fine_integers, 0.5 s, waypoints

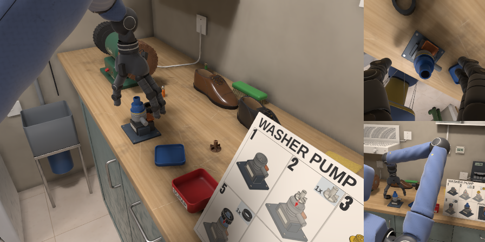R 656 85 103, 2 -4 -100, 51 -86 5, 148, tips 0 -86 177, 15 85 179, -15 85 179. Base. Camera 385 -710 559, 40 74 -53, 87 -49 -2
65579,8490,10289,29840,8239,135,14817,0,-8591,17701,1517,8492,17850,-1517,8460,17857,0,0,0

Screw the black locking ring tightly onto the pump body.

66773,10080,17366,29400,9881,214,11332,0,-7106,17703,1517,6270,17846,-1517,6260,17852,1,-4,0
